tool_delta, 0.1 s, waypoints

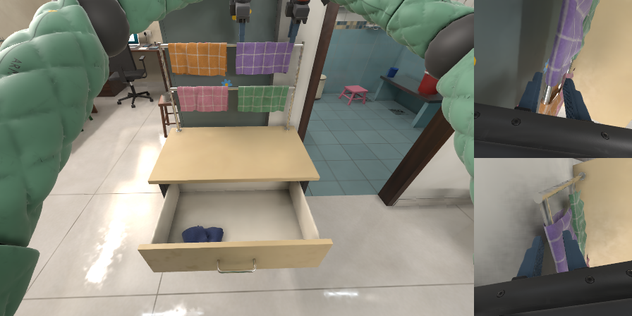R 222 120 915, -2 93 36, 3 36 -93, 29. L 19 115 909, -1 93 36, 2 36 -93, 31. Base. Head 0 39. Camera 1361, 0 64 77, 100 0 0

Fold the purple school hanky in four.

R500499512 L501499512 B500500500
